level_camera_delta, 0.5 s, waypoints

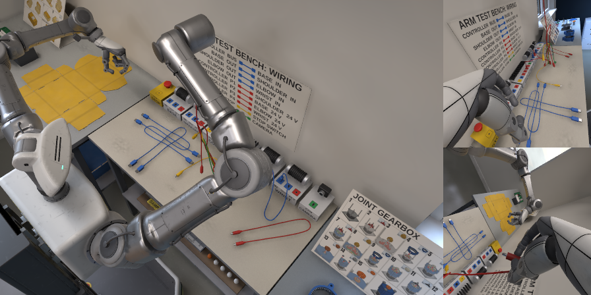R -115 677 829, 22 89 39, -87 0 49, 0, tips 18 40 122, 20 61 122, 7 48 68, -11 47 60. L -421 936 1097, 0 94 -34, -100 0 1, 10, tips 17 -32 122, 18 -70 123, 7 -47 80, -11 -43 71. Base. Camera 2058, 0 79 61, 100 0 0

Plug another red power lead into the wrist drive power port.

R499488502502501499500t503531483i506472481r500500500 L501500500500500500501t500500500i500500500m500500499r500500500 B500500500
